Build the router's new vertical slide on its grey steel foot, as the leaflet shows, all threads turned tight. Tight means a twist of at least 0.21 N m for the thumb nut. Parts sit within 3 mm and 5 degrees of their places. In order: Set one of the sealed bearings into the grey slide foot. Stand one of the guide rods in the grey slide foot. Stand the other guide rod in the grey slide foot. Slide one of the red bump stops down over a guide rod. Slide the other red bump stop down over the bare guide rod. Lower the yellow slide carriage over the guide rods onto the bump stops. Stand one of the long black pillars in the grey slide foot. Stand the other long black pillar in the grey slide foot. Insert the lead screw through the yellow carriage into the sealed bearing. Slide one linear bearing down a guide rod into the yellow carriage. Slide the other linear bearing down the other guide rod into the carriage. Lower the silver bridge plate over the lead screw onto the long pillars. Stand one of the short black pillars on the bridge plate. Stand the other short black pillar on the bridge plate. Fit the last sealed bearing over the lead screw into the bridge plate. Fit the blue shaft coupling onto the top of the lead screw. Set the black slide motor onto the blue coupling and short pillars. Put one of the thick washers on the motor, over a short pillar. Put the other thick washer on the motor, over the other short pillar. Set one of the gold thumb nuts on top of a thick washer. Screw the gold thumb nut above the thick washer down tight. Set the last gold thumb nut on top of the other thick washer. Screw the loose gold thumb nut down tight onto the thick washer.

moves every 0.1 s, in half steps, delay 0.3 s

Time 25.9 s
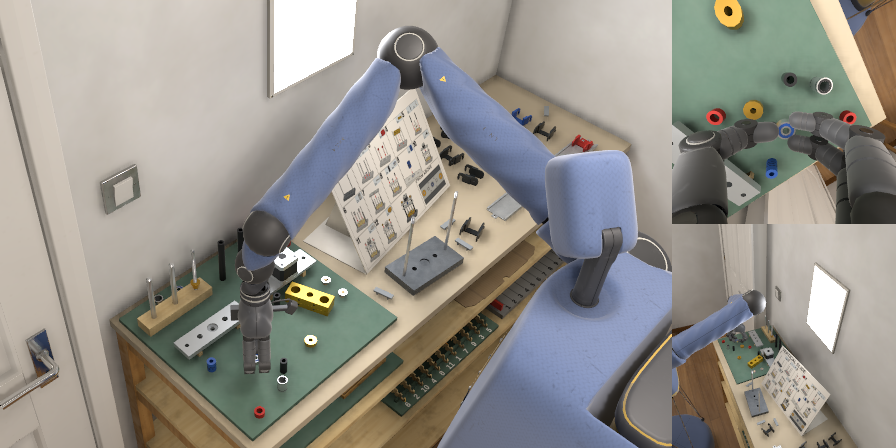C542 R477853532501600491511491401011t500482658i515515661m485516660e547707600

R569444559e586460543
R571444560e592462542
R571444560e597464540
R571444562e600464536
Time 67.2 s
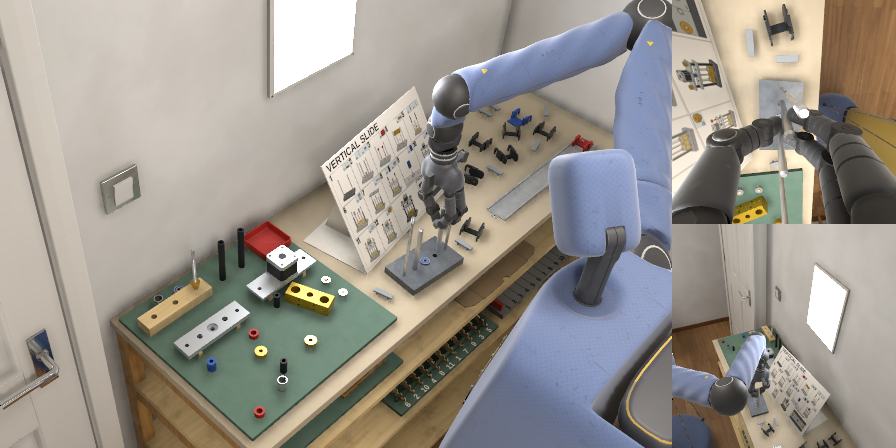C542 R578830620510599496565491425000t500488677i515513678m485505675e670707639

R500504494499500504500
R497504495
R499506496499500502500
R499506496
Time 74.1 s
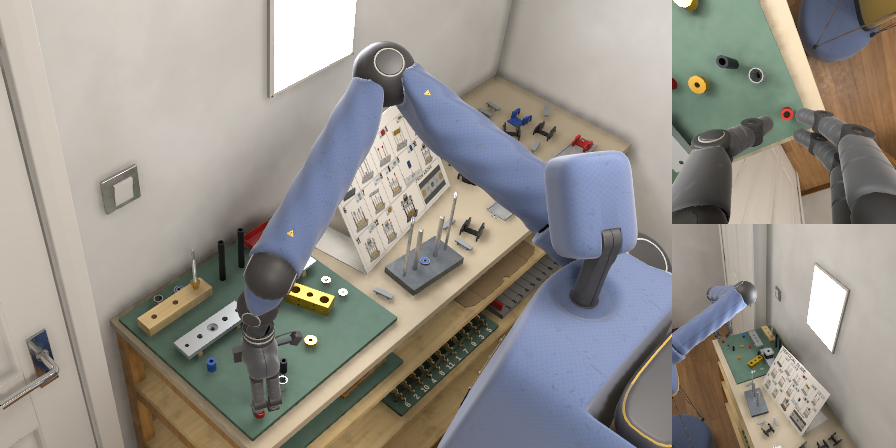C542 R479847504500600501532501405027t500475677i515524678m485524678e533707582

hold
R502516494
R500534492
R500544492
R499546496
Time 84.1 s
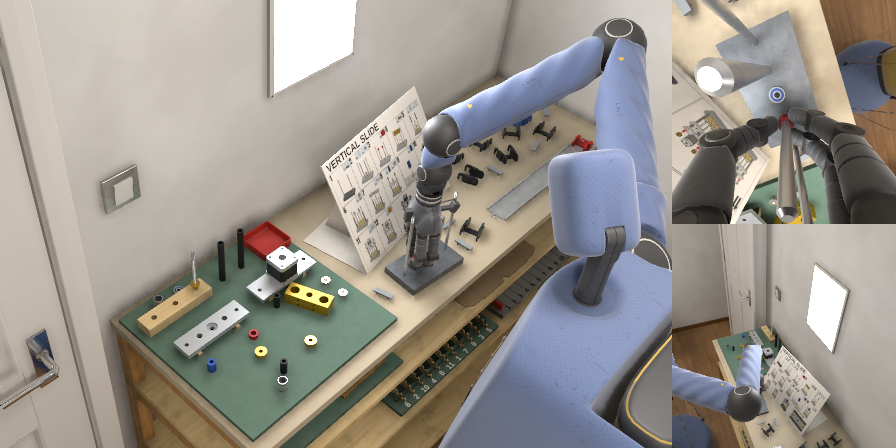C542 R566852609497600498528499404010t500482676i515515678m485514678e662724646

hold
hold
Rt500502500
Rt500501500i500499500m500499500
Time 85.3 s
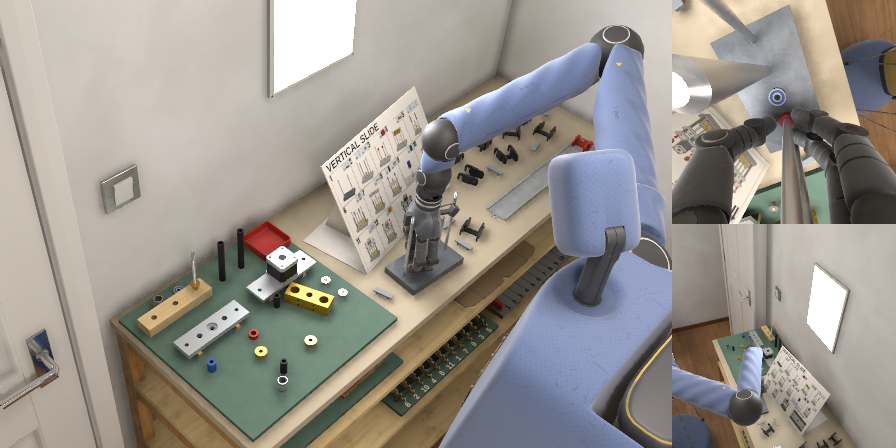C542 R566855609496600498528499404019t500478677i515519678m485519678e662729648

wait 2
R501476496t500498500i500502500m500502500
R501452496
R501424498e524468488
R501406496e527458484
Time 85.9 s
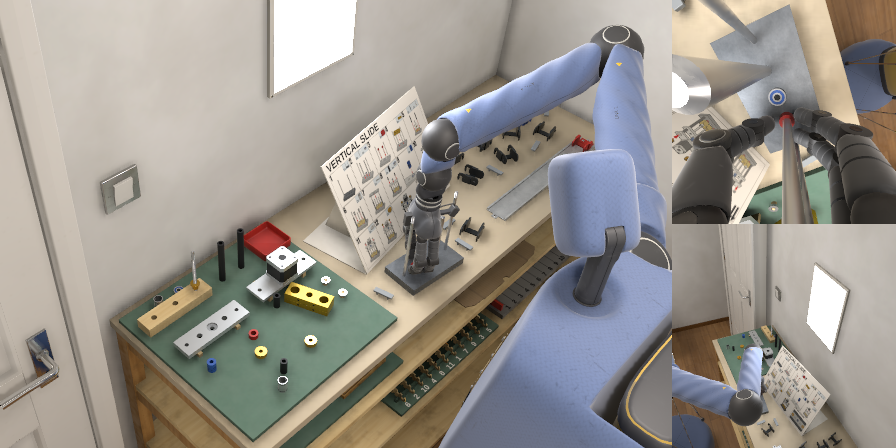C542 R566855609496600498528499404023t500476677i515522678m485522678e662729648

R499394496e527456482
R501392496e528456480
R501392498e526456480
R499392496e522456479
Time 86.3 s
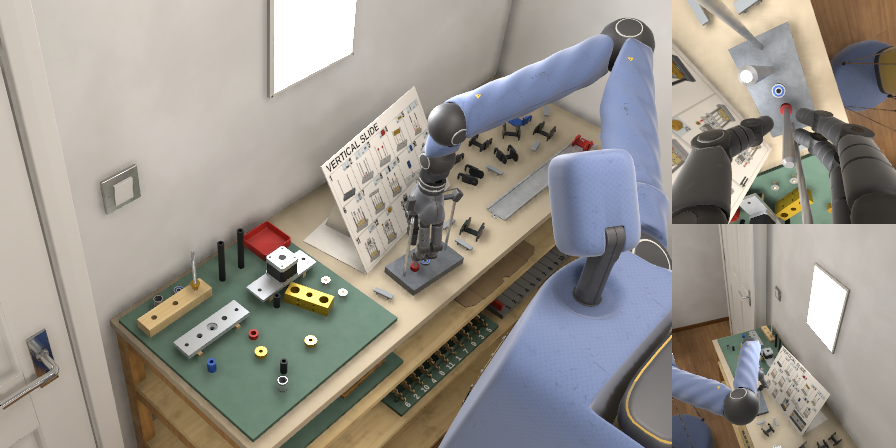C542 R566840609496600498528499404027t500475677i515524678m485524678e666722645

R494390492501498498500e511454480
R485394488501492498500e497446479
R459410473501482498500e469414467
R438430461501472498500e442388454
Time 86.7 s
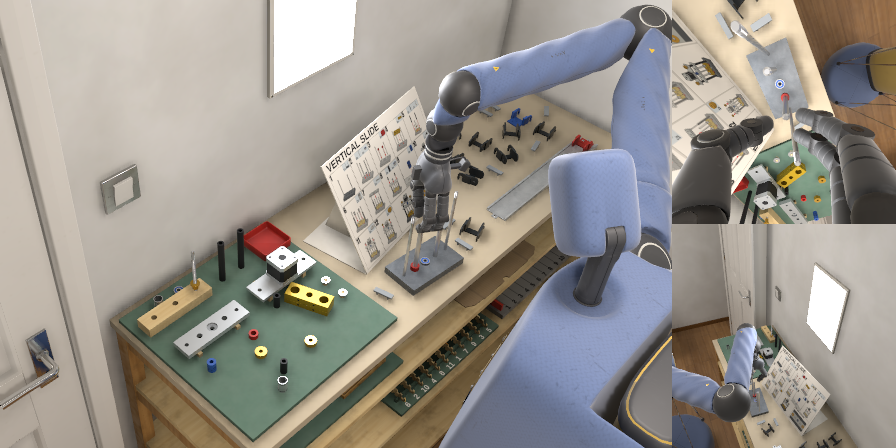C542 R566817609496600498528499404027t500475677i515524678m485524678e671712640

R422454451502466499500e423408463
R418476450502464501500e414446480
R420496450502462501500e410472489
R420506450500462500500e407482492
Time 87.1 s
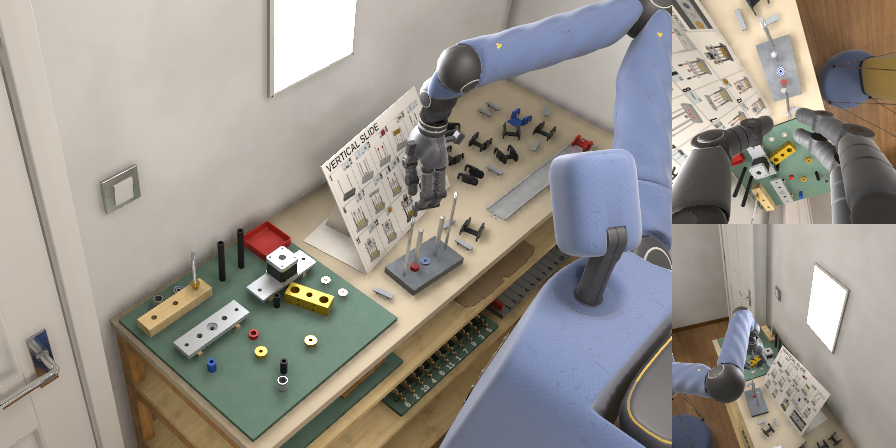C542 R558798604497600498540499408027t500475677i515524678m485524678e664693633

R418516450500462500500e403488493
R418520448501462502500e401506499
R418528448501464502500e400520503
R418536448501464502500e398518496
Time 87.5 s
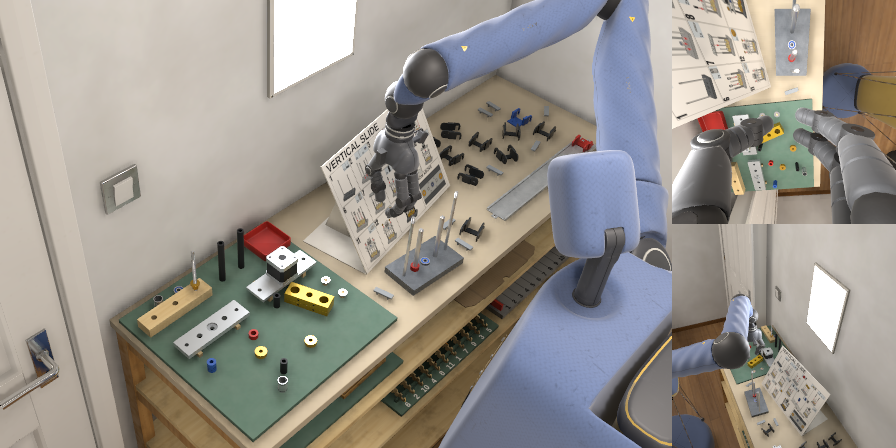C542 R540796594498600499564500423027t500475677i515524678m485524678e643683628

R418544450502462501500e396514488
R420548448502462501500e396518486
R420552450499464502500e399524484
R423556453499466502500e404526481
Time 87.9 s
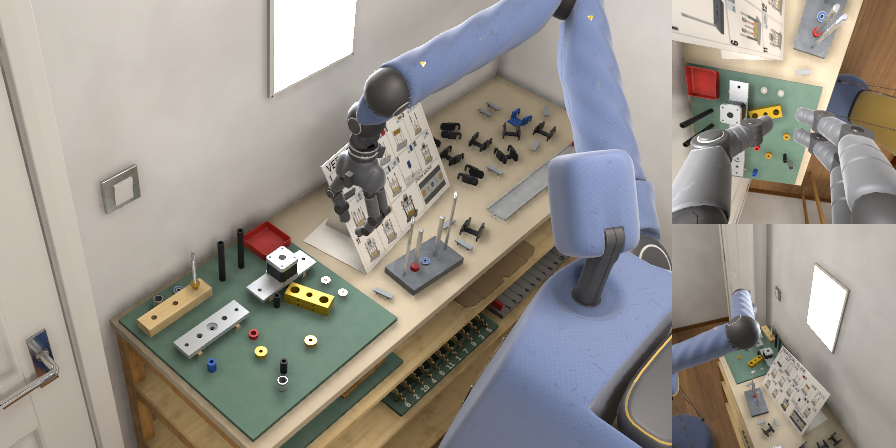C542 R522803584499600499582501443027t500475677i515524678m485524678e619683627

R425560454501466502500
R426558452501466502500
R424558451502466501500
R425560454502466501500e406534465
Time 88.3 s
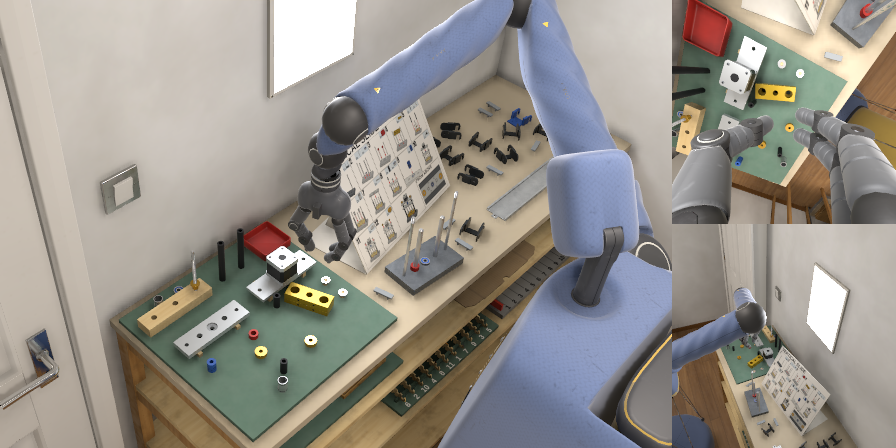C542 R505815574500600499595500468027t500475677i515524678m485524678e596687621

R425562454499466502500e411534462
R427562456499466502500
R432562460501468502500
R443560465501474502500
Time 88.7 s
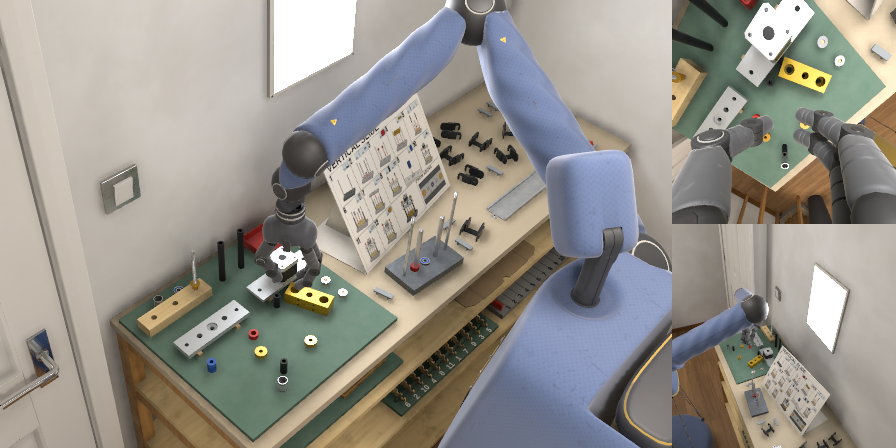C542 R489828564500600500600500493027t500475677i515524678m485524678e574693614

R463550476500482500500
R479534486499490502500
R491516494
hold
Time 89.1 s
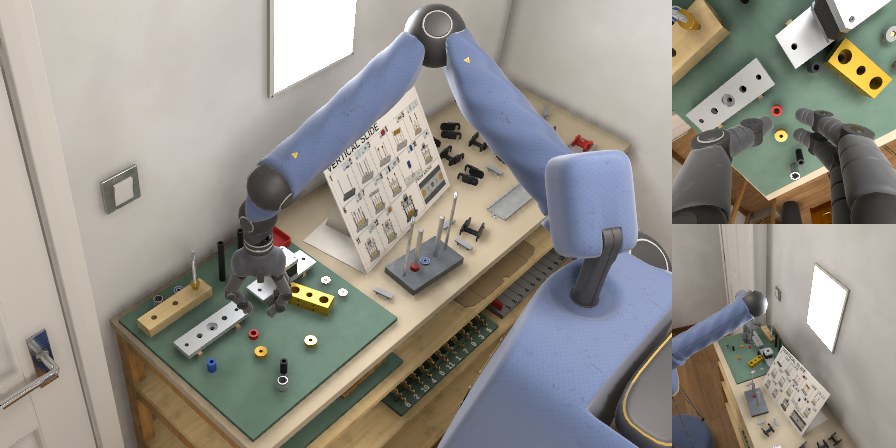C542 R474842555500600500599500517027t500475677i515524678m485524678e556701605

R502498499
hold
hold
hold
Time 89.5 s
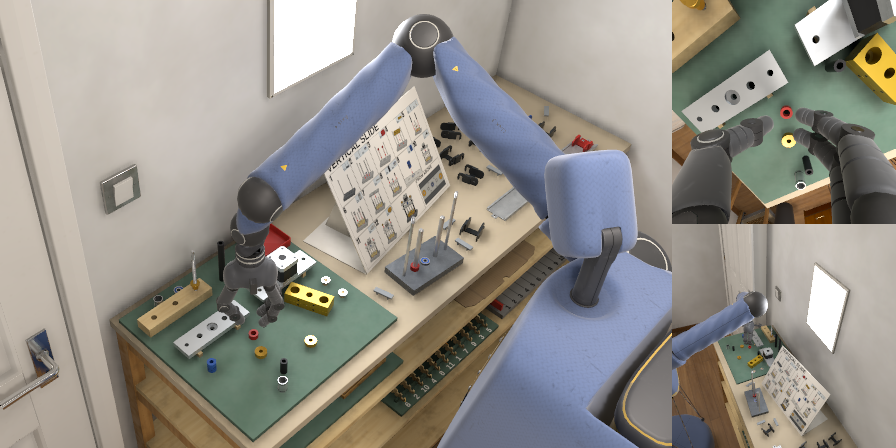C542 R471847554500600500598500521027t500475677i515524678m485524678e552705604

R501516496
R501536496501500502500
R501548496
R501546498e485532502
R499536498e487526501
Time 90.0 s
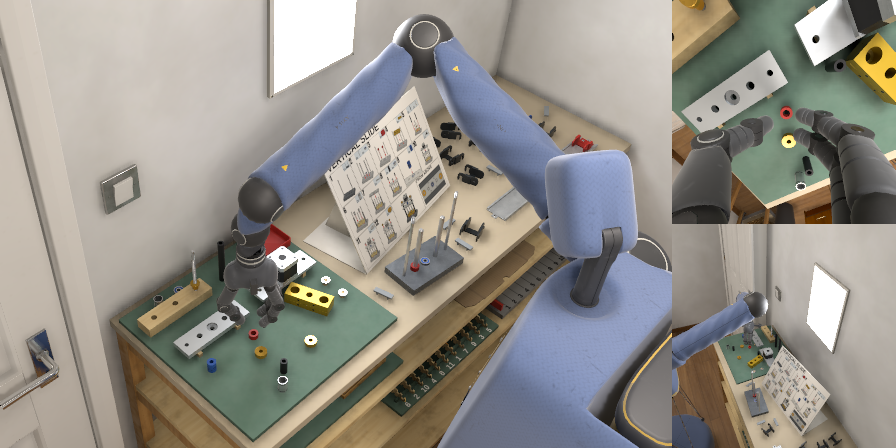C542 R471848554499600500598500521027t500475677i515524678m485524678e552706604

R499524496e491520502
R501512498
hold
R501504498
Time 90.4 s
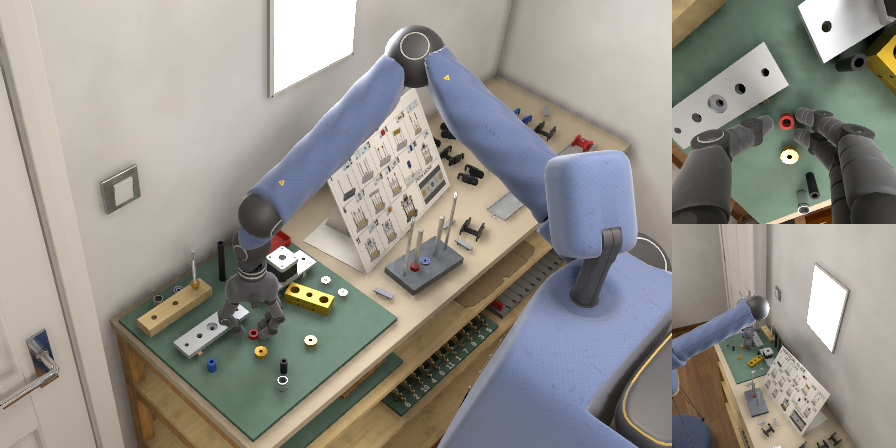C542 R471858554499600501598501521027t500475677i515524678m485524678e549712605

hold
Rm500501501
hold
Ri500501501
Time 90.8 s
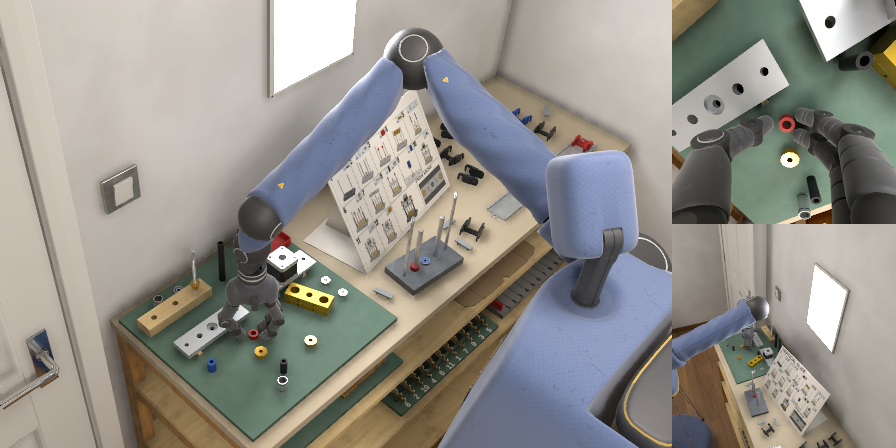C542 R471859554499600501598501521027t500474677i515524678m485523677e549712604

hold
Rm500502501
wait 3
Rm500502502
hold
Rm500503502
Ri500502501
Rt500505500i500496501m500496501
Ri500495500m500495500
Rt500505500i500495500
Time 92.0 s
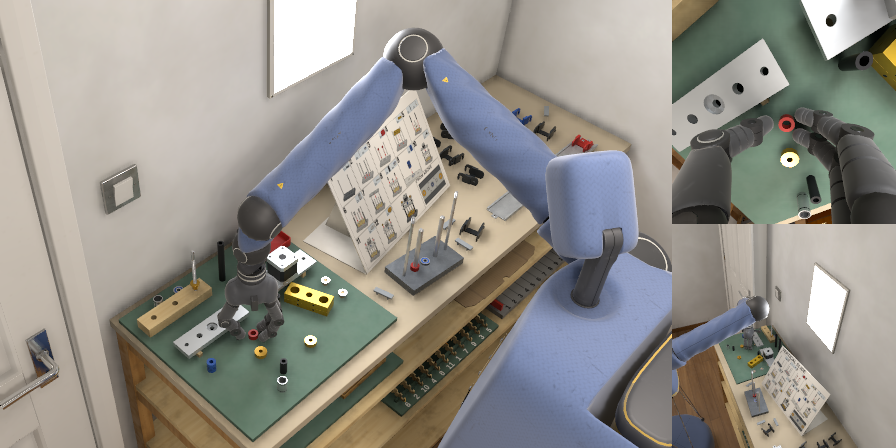C542 R471859554499600501598501521027t500474677i515523678m485523678e548712604

Rt500505500i500494500m500494500
Rt500505500i500495500
Rt500505500i500495500m500495500
Rt500505500i500495500m500495500
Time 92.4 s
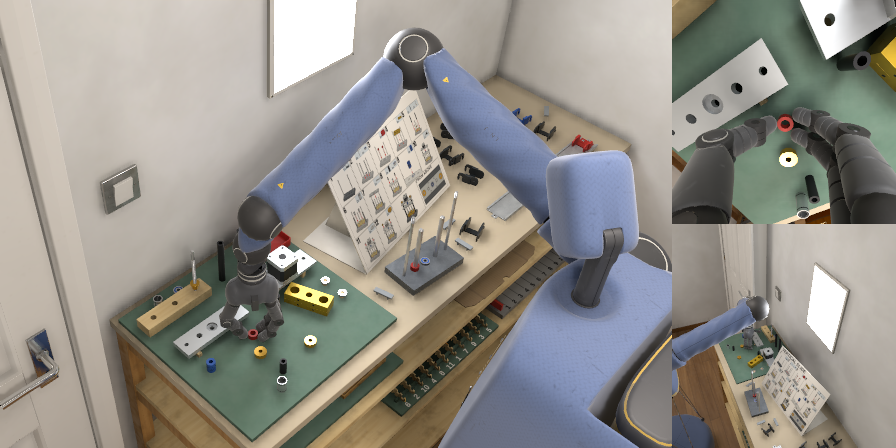C542 R472859554499600501598501521018t500479677i515520678m485520678e548712604

Rt500499500i500499500m500495500
Rt500502499i500498499m500499499
Rt500505497i500496498m500497498
Rt500507497
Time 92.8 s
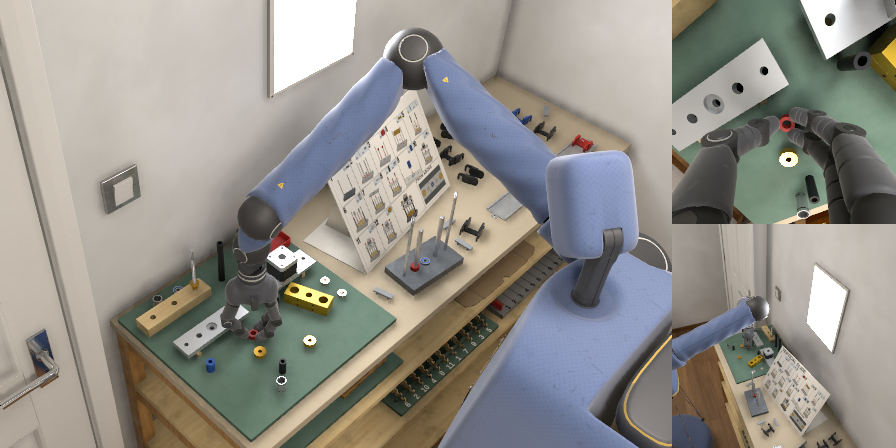C542 R471859554499600501598501521011t500483677i515516678m485516678e548712604

hold
hold
R504482501
R511458505500502500500
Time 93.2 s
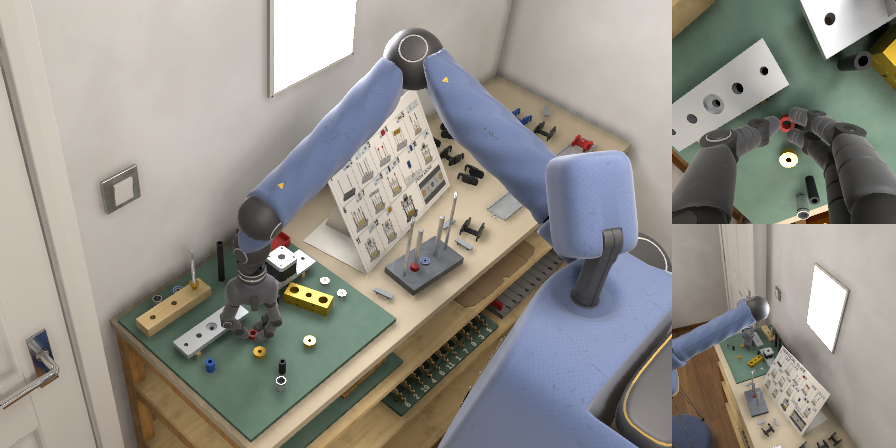C542 R471859553498600501598501521009t500484676i515516677m485515677e549713605

R535436517500506500500
R558430530500510500500
R570432541500512500500e575452538
R575438544501512498500
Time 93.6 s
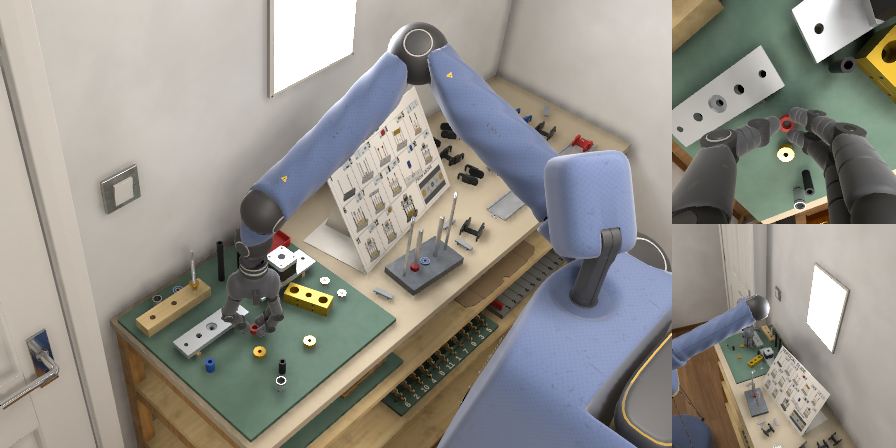C542 R473854555498600501598501520009t500484676i515516678m485515677e551710605

R575442544501512496500
R575444546501512496500
R575444544501512498500e589466531
R577442545501514498500e592464528
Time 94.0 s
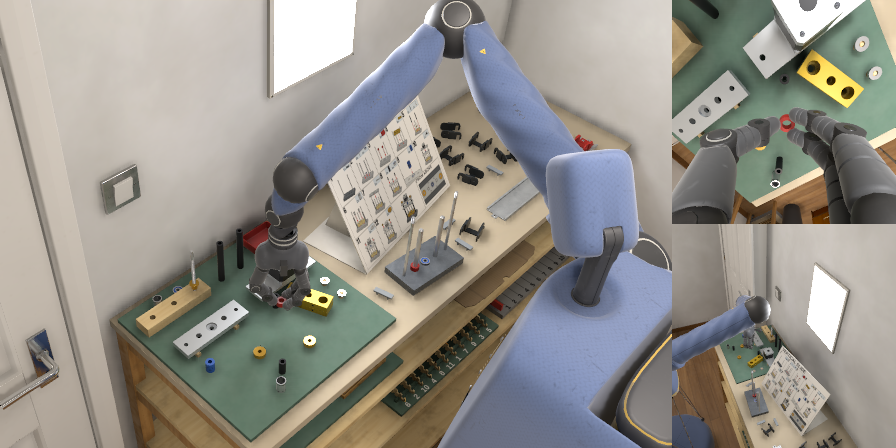C542 R488840564498600501599502511009t500484676i515516678m485515677e567699613

R577442545501514496500e592468526
R577444545501512496500e593472524
R577444547501512498500e598474519
R577442547501514498500
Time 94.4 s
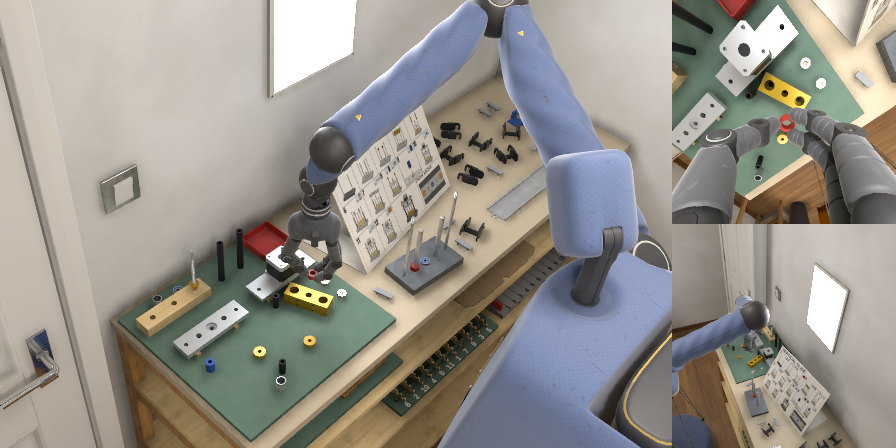C542 R505828574499600501600501502009t500484676i515516678m485515677e587691621

R577444545501514496500
R577446545503514497500
R579452545502514499500e603488510
R581456548501514498500e606492507
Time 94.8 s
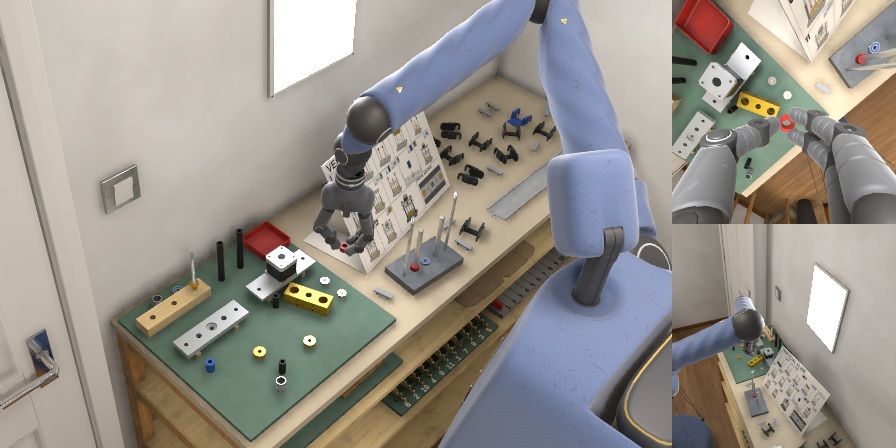C542 R522816585499600501600501492009t500484676i515516678m485515677e610685625

R584460551501514496500e606500507
R586466551503514497500e604508506
R586474551503514497500e603514508
R586480551501514498500e604520506
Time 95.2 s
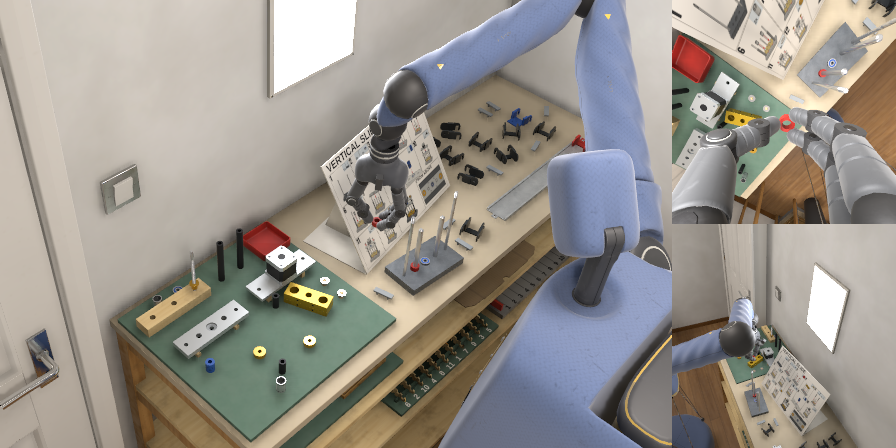C542 R539806595500600502598500481009t500484676i515516678m485515677e633682628

R587490554501516496500e601528508
R587500554503516497500e597536507
R584518551503514497500e588548510
R575538544502512499500e578554512
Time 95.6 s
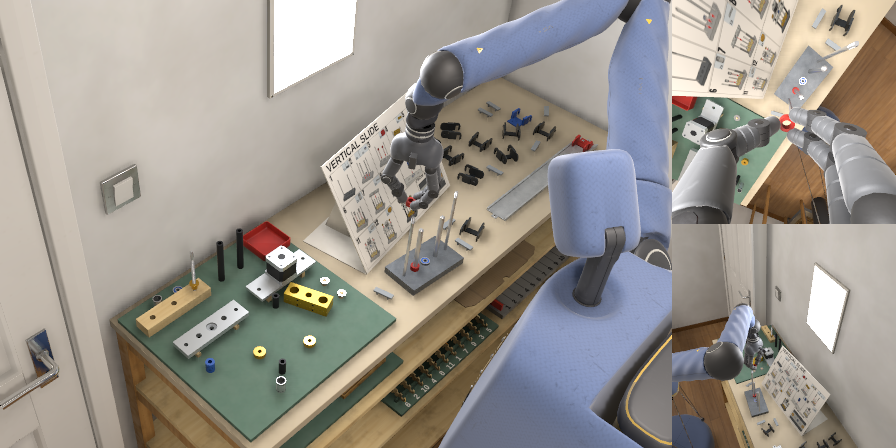C542 R558801607501600502596500471009t500484676i515516678m485515677e657685629

R556562533502510499500
R534574519503506497500
R514564508
R502542501
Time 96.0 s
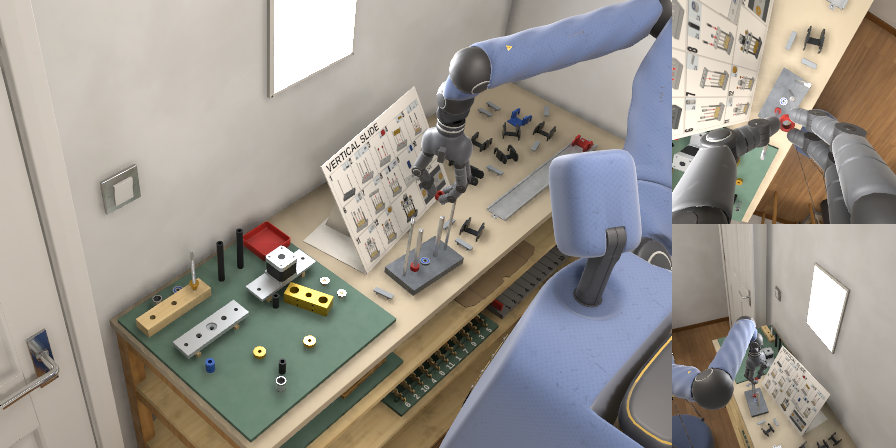C542 R575807618501600503592500462009t500484676i515516678m485515677e677694630

R499518498
R501502496
hold
hold
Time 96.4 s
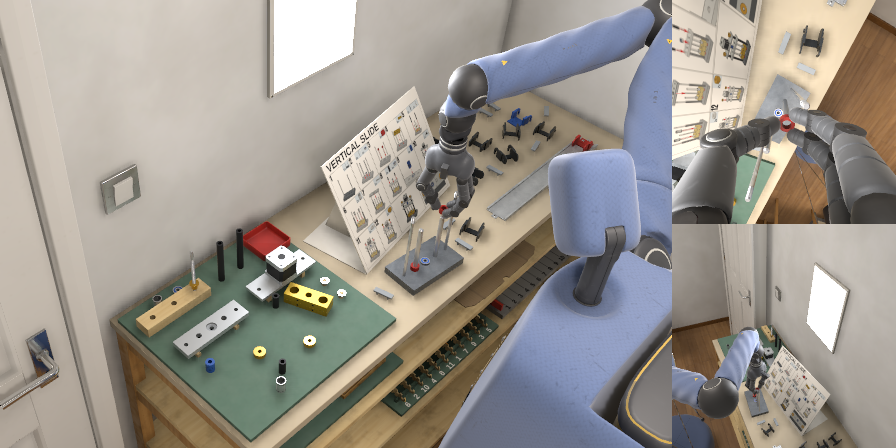C542 R578820620503600504592498460009t500484676i515516678m485515677e678702634

R501498498
R499502498500502500500e506504502
R499506498e503506503
R501506498e505508503
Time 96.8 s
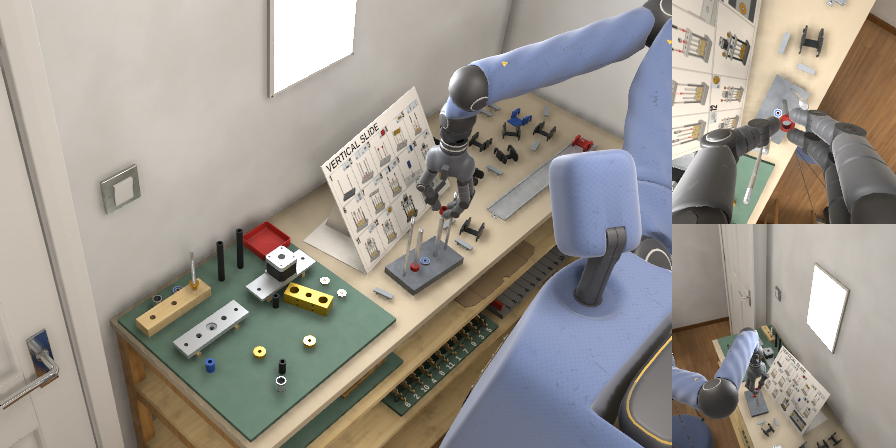C542 R579820620503600504592499460009t500484676i515516678m485515677e678702635

R501506496e507510504
R499506496499500502500e505514503
R499508496e505512503
R499508498
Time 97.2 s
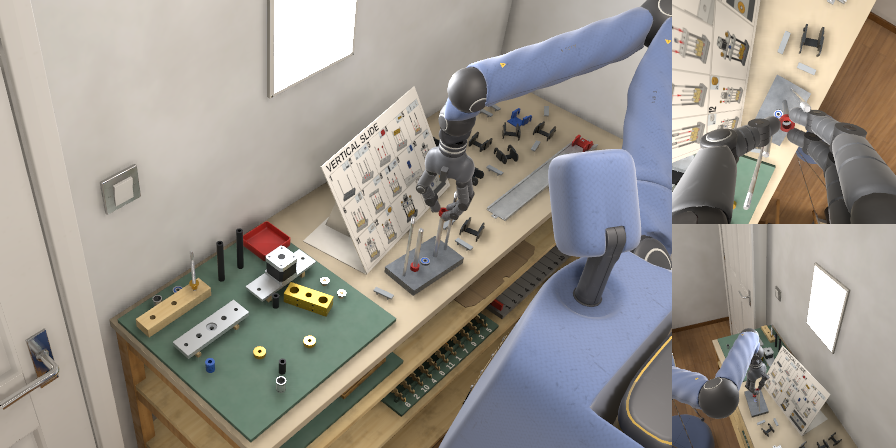C542 R579822620503600504591499459009t500484676i515516678m485515677e677702635

R501506498
R501506498
R501506496
hold
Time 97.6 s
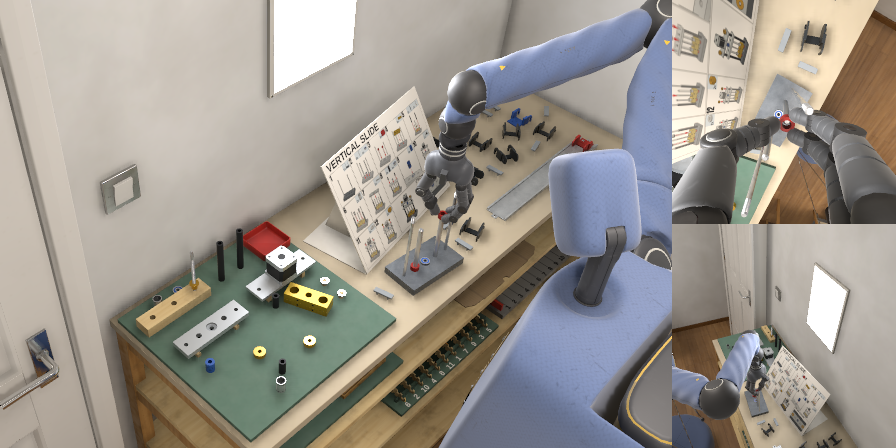C542 R578824620502600503591499459009t500484676i515516678m485515677e677703635

hold
hold
R499514498
R499532498
R501544498
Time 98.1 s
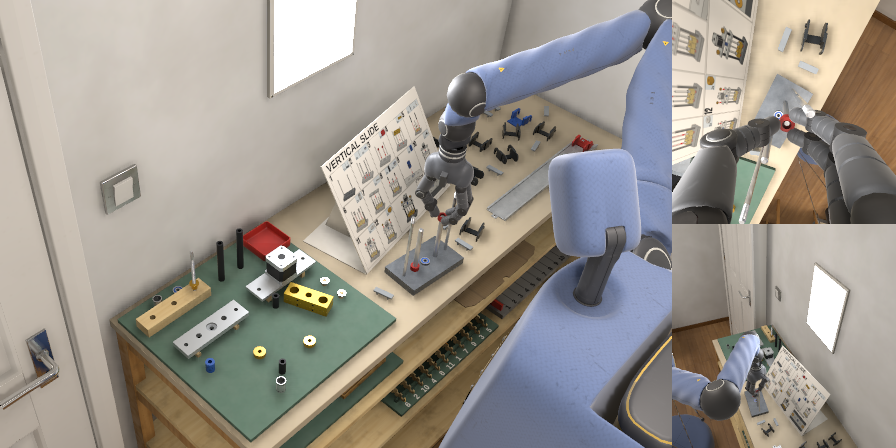C542 R579825620502600503591499459009t500484676i515516678m485515677e677704636

R501548498e495540517
R499550498t500505499i500495499e498556522
R499550496
R501552496
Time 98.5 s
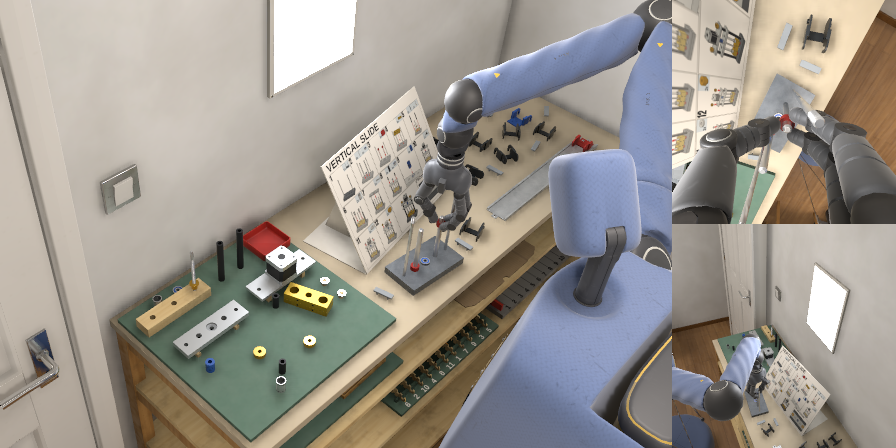C542 R579832620503600503591499459009t500484676i515516678m485515677e675707638

R499550498
R501546498e494546515
R501542498e504552516
R501532498e503546511
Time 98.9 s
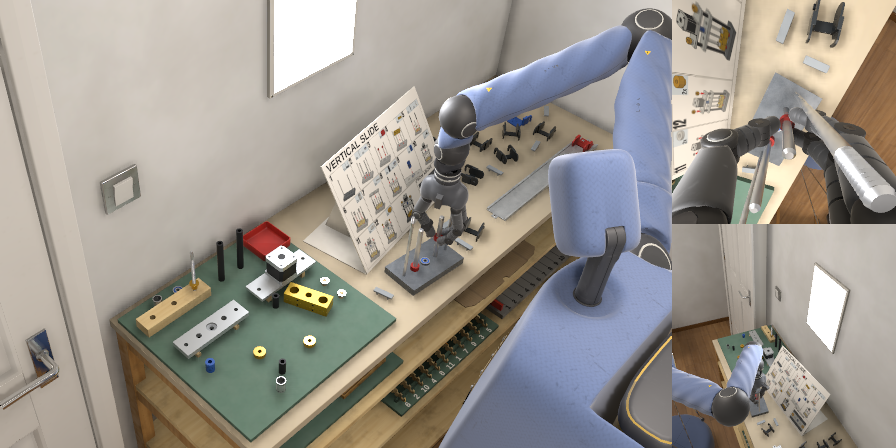C542 R578843620503600503591499459009t500484677i515516678m485515677e673716642

R501522496e502530507
R501508496e506510502
Re506506500
hold
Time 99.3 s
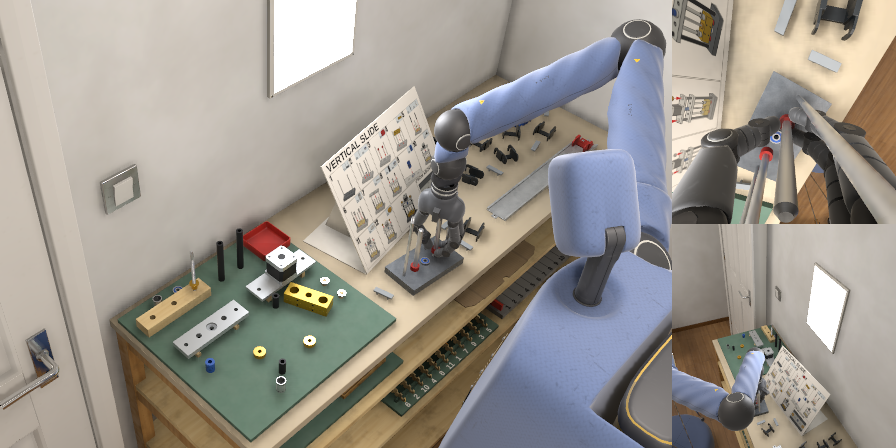C542 R578853620503600503591499459009t500484677i515516678m485515677e671725645

hold
hold
Ri500496498
Rt500502499i500498499m500499500
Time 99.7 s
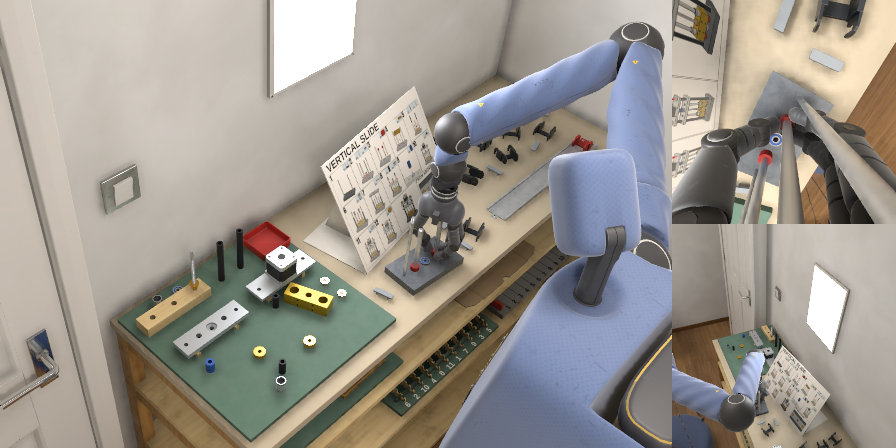C542 R579854620502600504591499459009t500484677i515516678m485515677e671725645

Rt500499500i500501500m500501500
Rt500498500i500502500m500502500
Rt500497500i500503500m500503500
Rt500496500i500504500m500504500
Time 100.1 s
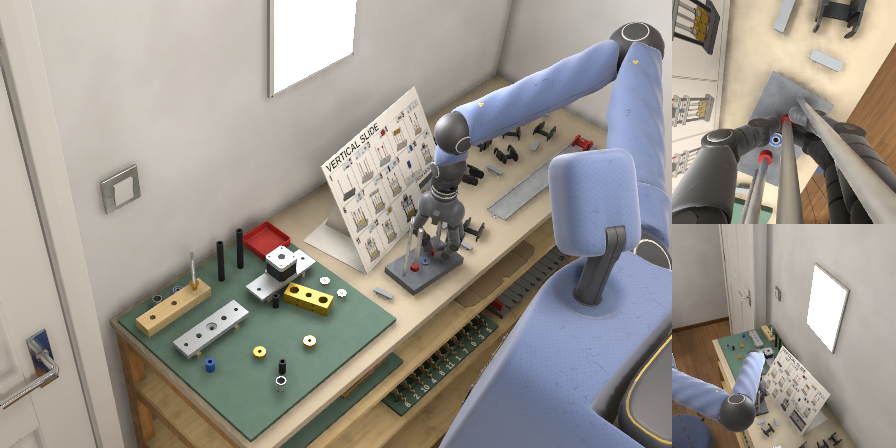C542 R579854620502600503591499459009t500484677i515516678m485515677e671726645

Rt500495500i500505500m500505500
Ri500503500m500503500
hold
hold
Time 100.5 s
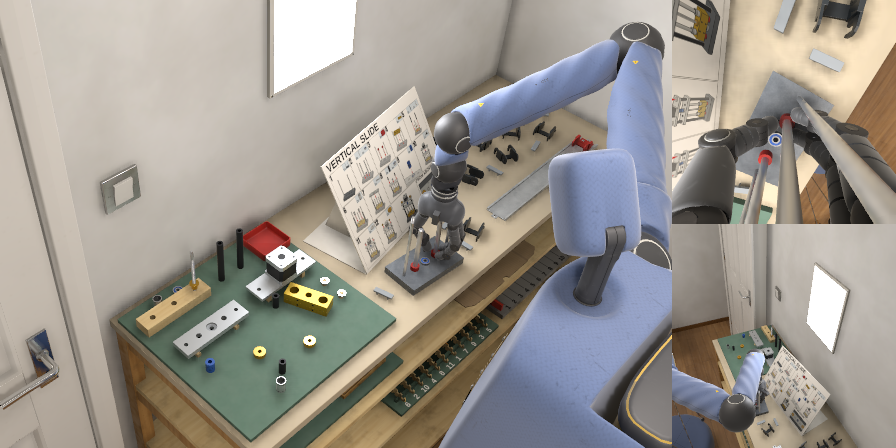C542 R579854620502600504591499459016t500481677i515519678m485518678e671725645

hold
hold
hold
R499476498t500493500i500507500m500507501
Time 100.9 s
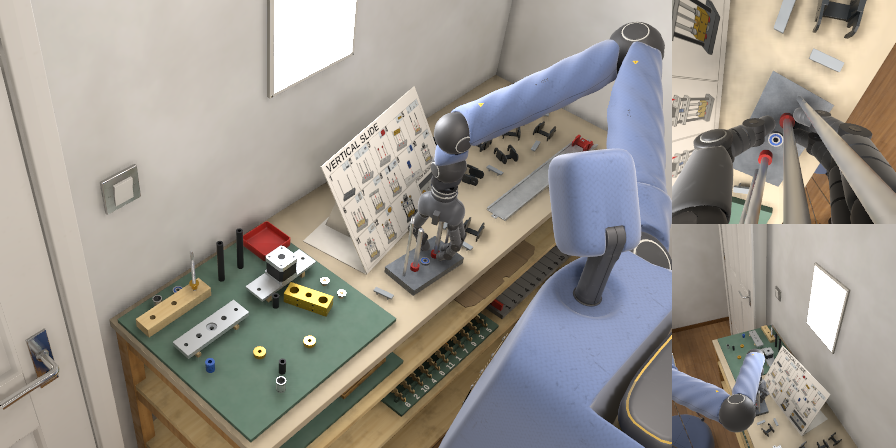C542 R579854620502600504591499459022t500477677i515522678m485521678e671725645

R499452498t500485500i500515500m500516501
R501426496t500484500i500516500m500516500
R501408496m500512500e527464482
R501396496e526456478
R499392496e524456477
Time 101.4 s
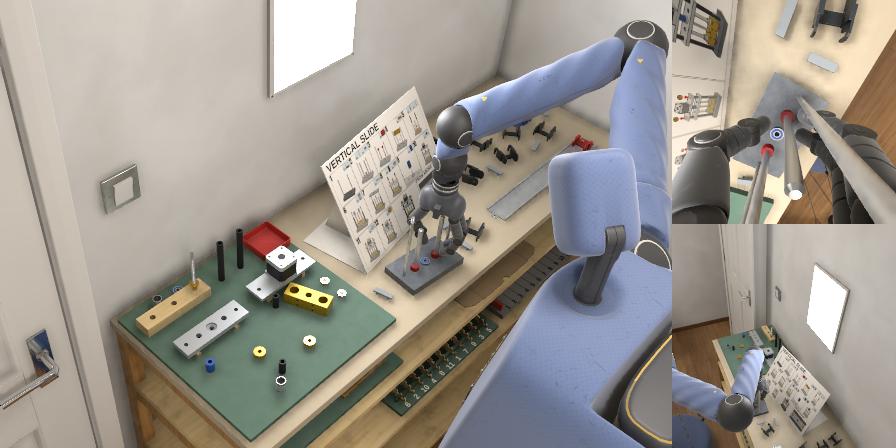C542 R579848620502600503591499459040t500468677i515530678m485530678e673724644

R497392495e520460478
R493392494501504498500e511456480
R477400486499514498500e484446481
R457412474499524498500e457420474
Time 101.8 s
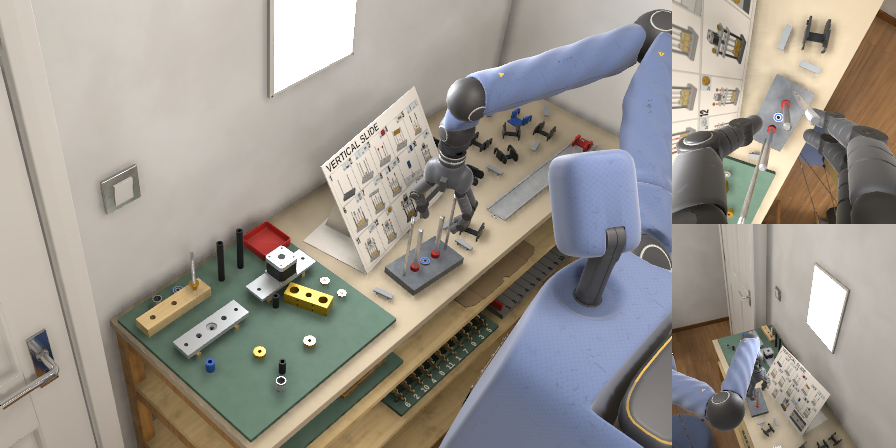C542 R578826620502600504591500459056t500460677i515538678m485538678e678715640

R443440467499530496500e438422478
R437464463499534496500e428448490
R435484465499536498500e426472499
R437494465498538499500e428480500
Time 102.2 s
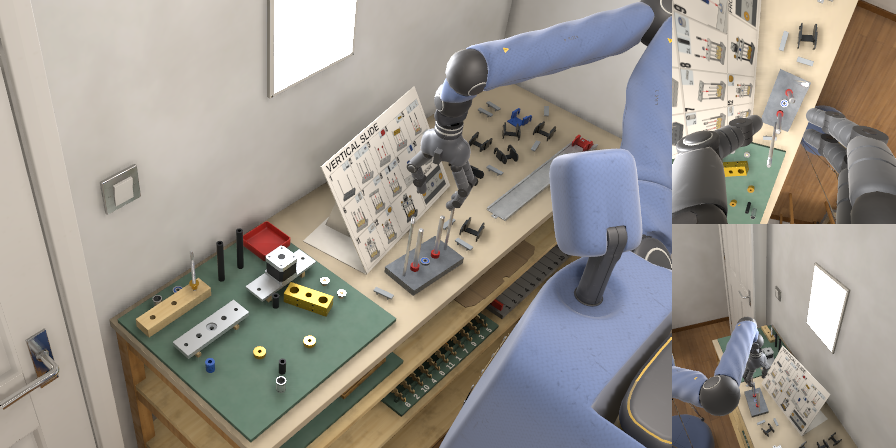C542 R572806617503600503585499448056t500460677i515538678m485538678e675701635

R437500463498538499500
R437500463499538498500
R435504463499536498500
R433508462501536498500
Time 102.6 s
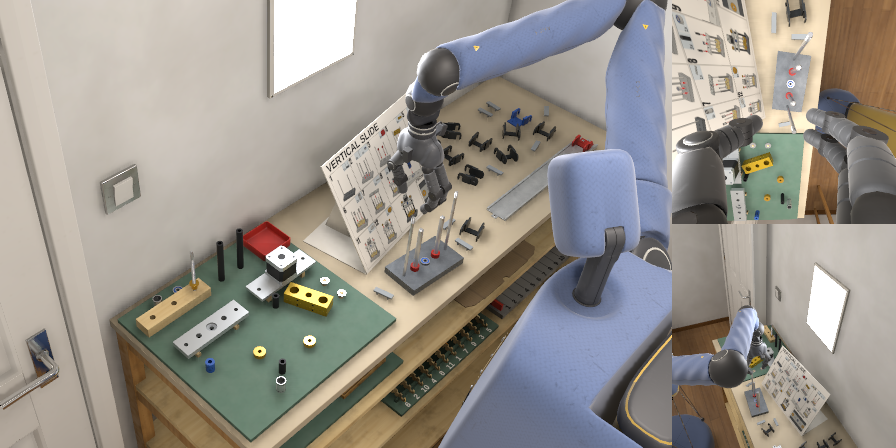C542 R558804610506600501568497427056t500460677i515538678m485538678e658691633

R435514463501536498500e422500498
R435516463501538498500e424502497
R437518463501538498500
R437524463501536498500
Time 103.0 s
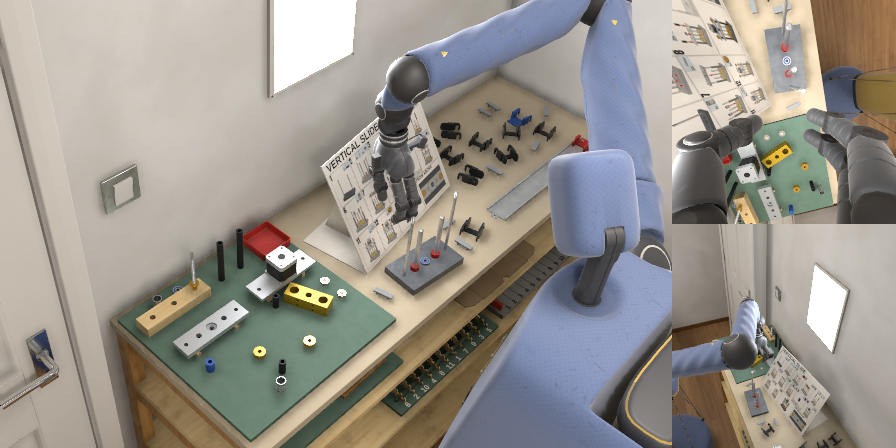C542 R544805602509600499545495411056t500460677i515538678m485538678e640689632

R437528465501536496500
R437530465501536496500e420522496
R435534463501536496500e421524494
R435536463503538497500e421530494
